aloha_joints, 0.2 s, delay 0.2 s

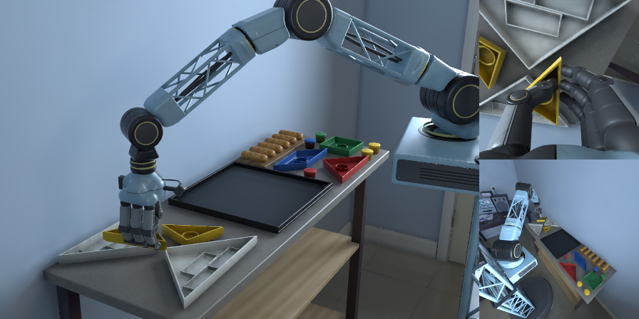R joints -37 58 7 68 -8 55 -46, 696 559 94, 0 0 -100, -4 100 0, 0, tips 0 -12 175, 30 9 177, 0 10 178, -30 10 178. Torso joints 596. Camera -6 1749 805, 34 -87 -35, -93 -36 0
[-0.653, 1.016, 0.127, 1.180, -0.133, 0.953, -0.810, 0.00, 0.000, -0.012, 0.175, 0.030, 0.009, 0.177, 0.000, 0.010, 0.178, -0.030, 0.010, 0.178, 0.596]

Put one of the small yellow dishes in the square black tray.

[-0.580, 0.876, 0.049, 1.443, -0.046, 0.828, -0.564, 0.00, 0.000, 0.013, 0.162, 0.030, -0.003, 0.172, 0.000, -0.003, 0.172, -0.030, -0.004, 0.172, 0.596]
